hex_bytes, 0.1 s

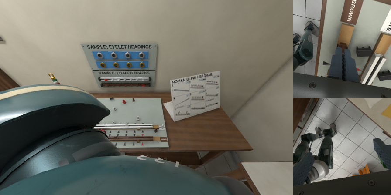R 405 123 -112, 0 100 0, 77 0 -64, 110. L -399 549 257, 6 100 0, -2 0 100, 3. Base. Head 40 43. Camera 615, 0 68 73, 100 0 0

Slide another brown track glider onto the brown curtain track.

8008008008008008000007337FA80A7FF8367FFFFE800800800800800
